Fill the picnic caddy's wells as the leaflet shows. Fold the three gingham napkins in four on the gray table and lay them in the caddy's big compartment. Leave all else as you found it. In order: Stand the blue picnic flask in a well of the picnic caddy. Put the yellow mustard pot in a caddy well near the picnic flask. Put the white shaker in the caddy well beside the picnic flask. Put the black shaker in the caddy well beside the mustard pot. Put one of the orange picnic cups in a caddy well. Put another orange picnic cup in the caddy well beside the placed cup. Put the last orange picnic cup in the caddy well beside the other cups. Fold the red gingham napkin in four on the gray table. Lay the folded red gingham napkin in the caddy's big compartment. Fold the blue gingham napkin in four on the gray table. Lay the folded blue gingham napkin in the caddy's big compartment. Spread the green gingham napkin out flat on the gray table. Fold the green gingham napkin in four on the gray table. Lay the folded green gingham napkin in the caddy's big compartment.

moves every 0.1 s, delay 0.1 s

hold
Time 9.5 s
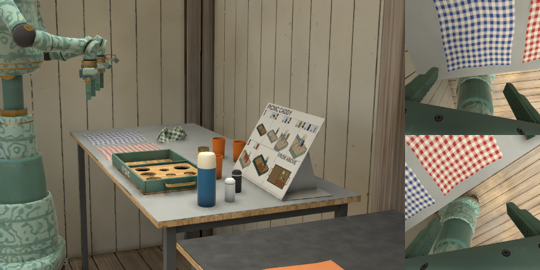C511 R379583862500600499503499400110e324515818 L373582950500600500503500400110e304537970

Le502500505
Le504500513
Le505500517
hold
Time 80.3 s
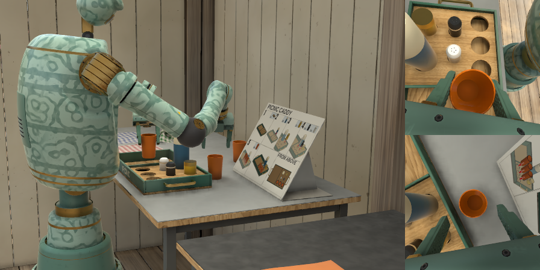C511 R513614755495594534599500513080e492584672 L451613763510582444402500482058e387582836

L497501458500497500497e522523479
L501500456500496500497e526525474
L504501457500495500497e527523473
L507501460500495500497e528520472
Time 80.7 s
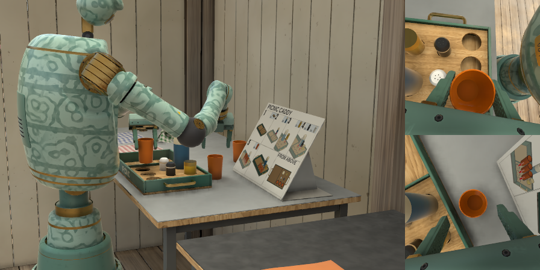C511 R513614755495594534599500513080e492584672 L451613745513582445403500477058e396591828

L509501464500494500497e526517472
L511500467500493500500e523514472
L512500469500491500500e520513472
L512500471500490500500e517512472
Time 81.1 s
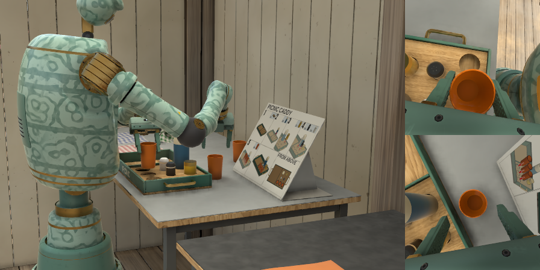C511 R513614755495594534599500513080e492584672 L455614730518582446405500468058e408599816

L511501475500491500497
L509501479500492499497
L507504484500494499500
L505506488500495500500
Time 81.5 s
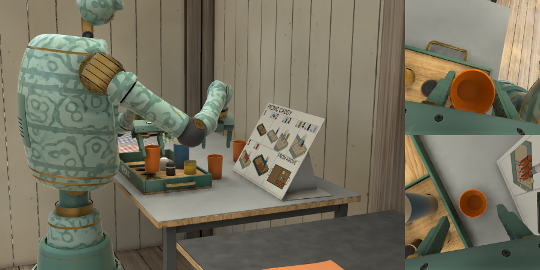C511 R513614755495594534599500513080e491584672 L460615720525582449410500456058e415603805

L503507491500496500500
L502506494500497500500
L501504497
L500501499
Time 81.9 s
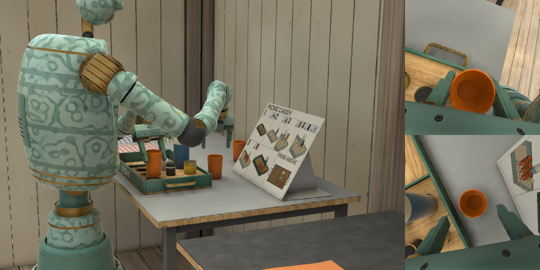C511 R513614755495594534599500513080e491584672 L462618716528582451413500451058e415605800

hold
hold
L499502501
L499504501
L499506501
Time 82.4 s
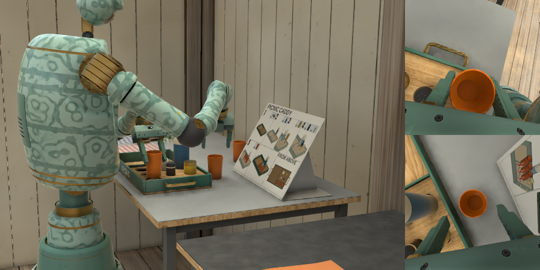C511 R513614755495594534599500513080e491584672 L461619717528582451413500451058e414605800

L499507500
L499507500
L500507500
L500505500
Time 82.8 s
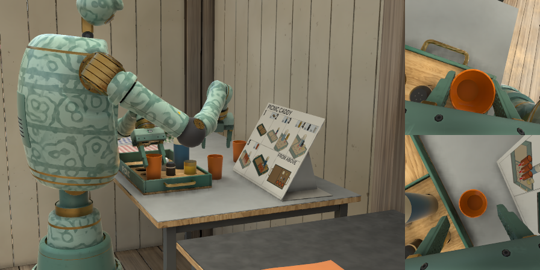C511 R513614755495594534599500513080e491584672 L461621717527582451413500451058e412606800

L500504500
hold
hold
hold
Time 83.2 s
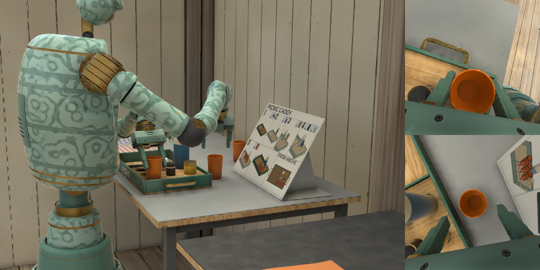C511 R513614755495594534599500513080e491584672 L461623717528582451413500451058e411607800

L499502500
L499505500
L500509500
L500511500
L499510500
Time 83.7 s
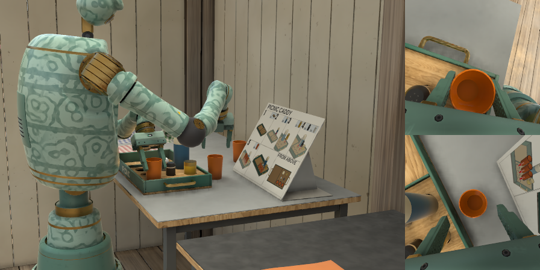C511 R513614755495594534599500513080e491584672 L461625717527583451413500451058e410607800

L499507500
L499504500
L500501500
hold
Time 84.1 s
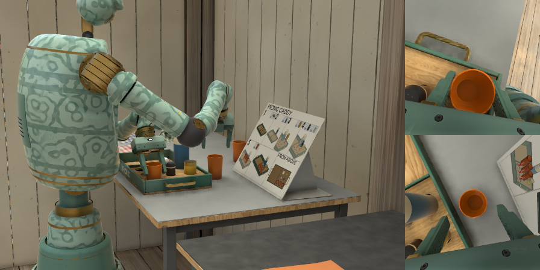C511 R513614755495594534599500513080e491584672 L461629717528582450413500451058e408608800

hold
L500500500500500500509
hold
hold
hold
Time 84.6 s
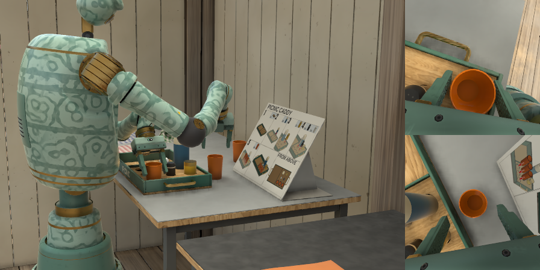C511 R513614755495594534599500513080e491584672 L461629717527582451413500451067e408608800

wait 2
L499498500
L499496501
L499492502500501500500
L498488503e503499502
L498487505500502500500
